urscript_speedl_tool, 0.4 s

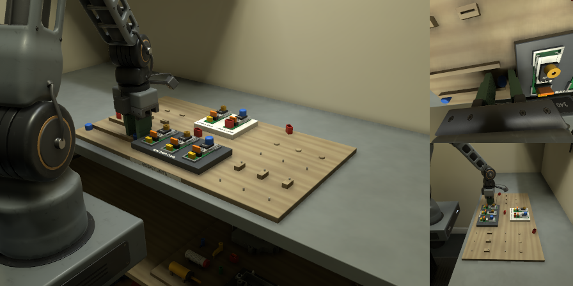R -184 394 901, 0 100 0, 77 0 -63, 27. Base. Camera 426, -1 43 90, 100 2 0

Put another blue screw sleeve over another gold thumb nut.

speedl(in_tool([-0.001, 0.000, 0.005, 0.00, 0.00, 0.00]), a=5)
rq_move(201)
set_base([0.000, 0.000, 0.000])
